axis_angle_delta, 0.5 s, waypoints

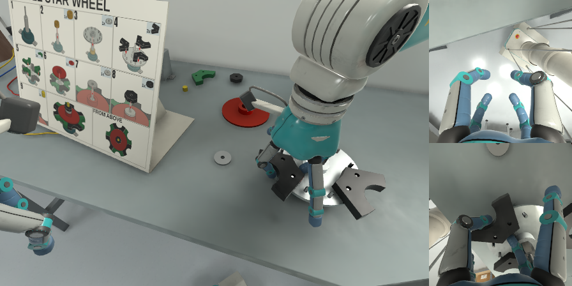R 247 -235 68, -1 -5 -100, -35 -94 5, 40, tips 0 -28 122, 88 0 115, 0 26 122, -85 0 117. L 281 114 129, 0 0 -100, -25 -97 0, 50, tips 0 31 123, 32 0 123, 0 -32 123, -31 0 123. Base. Head -29 47. Camera 146 -38 330, 60 -33 -73, -48 -88 0

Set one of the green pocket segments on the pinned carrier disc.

right position: 0.2 -0.1 5.1; gripper: 4.9; thumb: 0.0 -0.3 0.0; index: 0.6 0.0 -0.5; middle: 0.0 0.6 0.0; ring: -0.9 0.0 -0.5
left position: 0.0 0.0 0.0; gripper: 5.0; thumb: 0.0 0.0 0.0; index: 0.0 0.0 0.0; middle: 0.0 0.1 0.0; ring: 0.0 0.0 0.0
base: 0.0 0.0 0.0
